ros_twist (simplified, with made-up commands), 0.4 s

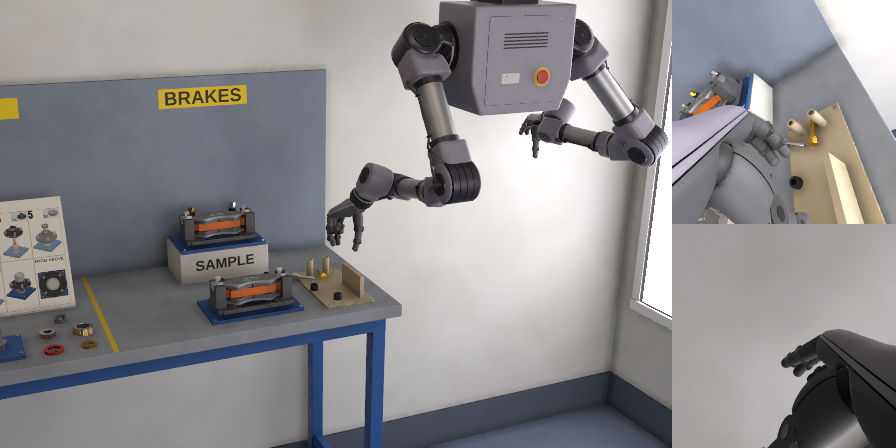R 418 -400 1178, 42 -11 -90, 87 -22 43, 96, tips 15 -12 123, 26 105 124, 5 106 125, -16 106 122, -40 102 103. L 225 320 994, -9 11 -99, -93 -35 5, 59, tips 15 -10 124, 24 -84 125, 5 -84 125, -11 -40 66, -27 -38 59. Base. Camera -1845 1240 1783, 87 -38 -31, -39 -92 1

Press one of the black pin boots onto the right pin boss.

right_twist: {linear: {x: 0.000, y: 0.000, z: 0.000}, angular: {x: 0.00, y: 0.00, z: 0.00}}
right_gripper: {position: 0.096}
right_thumb: {thumb_x: 0.000, thumb_y: 0.000, thumb_z: 0.000}
right_index: {index_x: 0.000, index_y: 0.000, index_z: 0.000}
right_middle: {middle_x: 0.000, middle_y: 0.000, middle_z: 0.000}
right_ring: {ring_x: 0.000, ring_y: 0.000, ring_z: 0.000}
right_little: {little_x: 0.000, little_y: 0.000, little_z: 0.000}
left_twist: {linear: {x: -0.085, y: 0.072, z: -0.126}, angular: {x: -0.17, y: -0.20, z: 0.83}}
left_gripper: {position: 0.042}
left_thumb: {thumb_x: 0.000, thumb_y: -0.012, thumb_z: 0.000}
left_index: {index_x: -0.002, index_y: 0.019, index_z: 0.000}
left_middle: {middle_x: 0.000, middle_y: 0.019, middle_z: 0.000}
left_ring: {ring_x: 0.000, ring_y: 0.000, ring_z: 0.000}
left_little: {little_x: 0.000, little_y: 0.000, little_z: 0.000}
cmd_vel: {linear: {x: 0.000, y: -0.001}, angular: {z: 0.000}}
